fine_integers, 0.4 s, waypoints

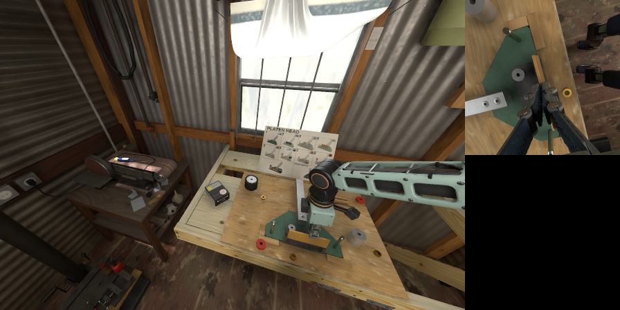R 395 88 134, 5 -15 -99, -97 -25 -1, 2. Base. Camera -6 181 689, 69 43 -58, 53 -85 0
39545,8765,13375,24128,-18632,2057,199,0,0,0

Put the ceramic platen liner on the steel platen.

39633,8639,12690,24113,-18644,2111,0,-1,3,0
